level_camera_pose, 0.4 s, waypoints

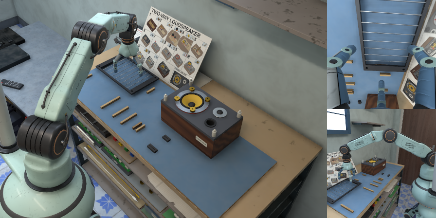R -160 1015 1339, 0 100 0, 96 0 27, 127, tips 0 -72 147, 62 36 147, -62 36 147. Base. Camera 1115, 0 70 72, 100 0 0
R460754585500600500596500527127t500500500i500500500m500500500 B500500500

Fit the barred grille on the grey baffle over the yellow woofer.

R448763594500600500575500566127
